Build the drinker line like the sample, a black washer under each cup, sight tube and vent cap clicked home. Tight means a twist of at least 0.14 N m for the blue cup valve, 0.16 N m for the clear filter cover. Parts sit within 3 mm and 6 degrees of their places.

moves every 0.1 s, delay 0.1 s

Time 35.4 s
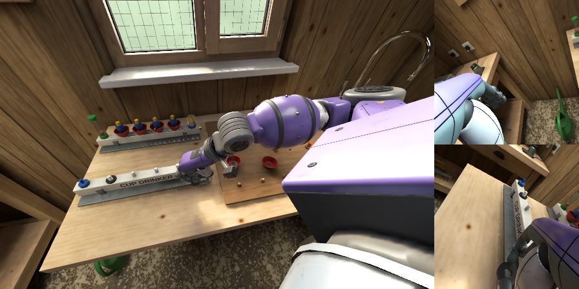C544 R481601315500600500401500516012t517527607i517566608m506544565r490542558e581544323 L381532223500600500569500428096t515512623i521394624m504394625r487393622e408524143 E456544

R453488507500519500500
R453489507500518500500
R452490507501518500500
R452492507501519500500
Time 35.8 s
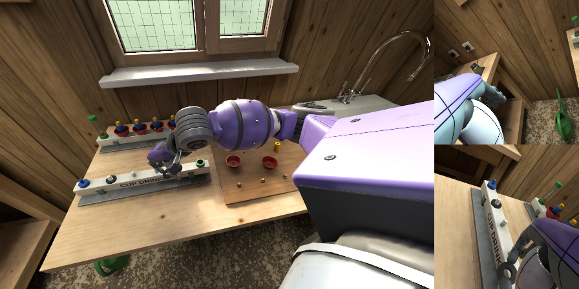C544 R460595318500600499409500542013t517527607i517566608m506545563r490543556e558558329 L381532223500600500569500428096t515512623i521394624m504394625r487393622e408524143 E456544

R452495506501519500500
R454498506500518500500e443507496
R461504506500515500500
R469508505501512501500
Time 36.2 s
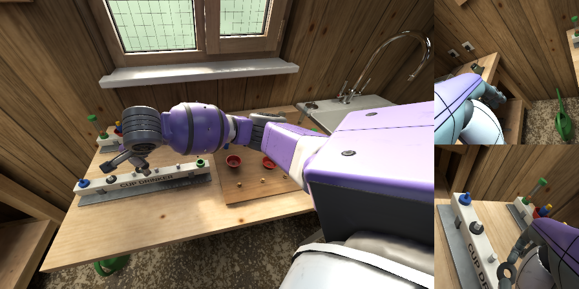C544 R440593321501600499424501565013t517527607i517566608m506545563r490543556e532563329 L381532223500600500569500428096t515512623i521394624m504394625r487393622e408524143 E456544

R481512503501507501500
R491514501501503500500
R498510500
hold
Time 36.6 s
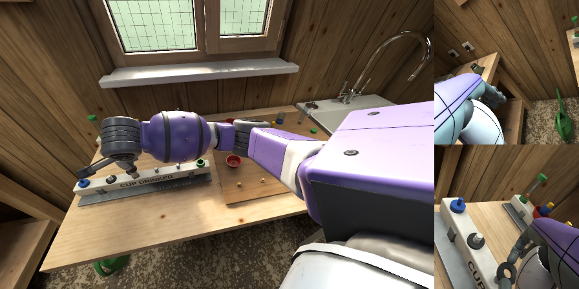C544 R433598322501600500431500572013t517527607i517566608m506545563r490543556e521566326 L381532223500600500569500428096t515512623i521394624m504394625r487393622e408524143 E456544

hold
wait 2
R500501501
R500502501
R500504501
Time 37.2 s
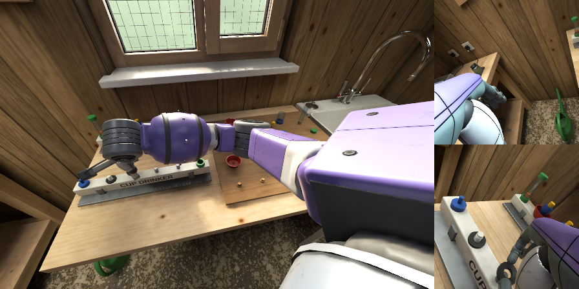C544 R433599322500600500430500572013t517527607i517566608m506545563r490543556e522566325 L381532223500600500569500428096t515512623i521394624m504394625r487393622e408524143 E456544

R500505500
R500506500
R500506500
R500505500
